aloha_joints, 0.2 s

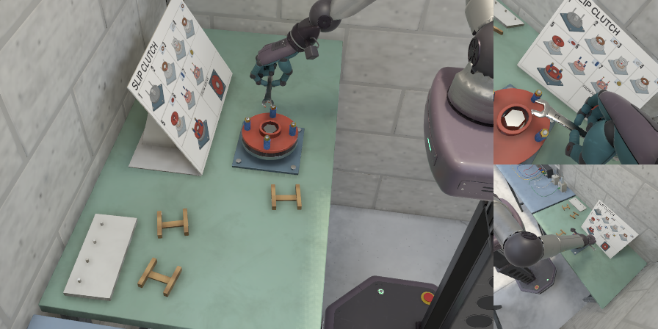R joints 83 77 49 96 -69 9 -9, 490 -288 991, 6 3 -100, 99 9 6, 2, tips 18 35 106, 18 58 108, 6 45 63, -10 43 56, -22 42 51. Torso joints 928. Base. Camera 360 815 1875, 12 -68 -73, -99 -17 0
[1.444, 1.345, 0.861, 1.684, -1.211, 0.153, -0.150, 0.02, 0.018, 0.035, 0.106, 0.018, 0.058, 0.108, 0.006, 0.045, 0.063, -0.010, 0.043, 0.056, -0.022, 0.042, 0.051, 0.928, 0.000, 0.000, 0.000]

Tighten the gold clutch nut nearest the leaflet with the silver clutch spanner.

[1.552, 1.568, 1.107, 1.509, -1.124, 0.475, -0.529, 0.00, 0.019, 0.039, 0.104, 0.019, 0.054, 0.106, 0.006, 0.044, 0.065, -0.010, 0.042, 0.058, -0.021, 0.042, 0.052, 0.929, 0.000, 0.000, 0.000]
